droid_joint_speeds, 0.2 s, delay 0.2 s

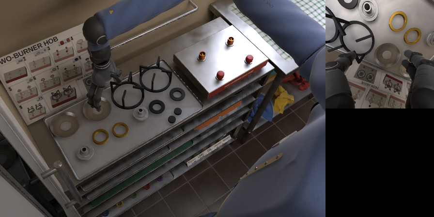R joints 97 13 -112 87 -70 8 63, 800 43 125, -1 0 -100, -20 98 0, 131, tips 0 -78 177, 15 76 178, -15 76 178. Torso joints 830. Base. Camera 143 457 1229, 34 -40 -85, -71 -70 4

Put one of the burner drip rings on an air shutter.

[-0.08, -0.14, -0.14, -0.26, 0.14, 0.07, -0.24, 0.14, 0.000, 0.000, 0.000, 0.000, 0.000, 0.000, 0.000, 0.000, 0.000, -0.010, 0.000, 0.000, 0.00]
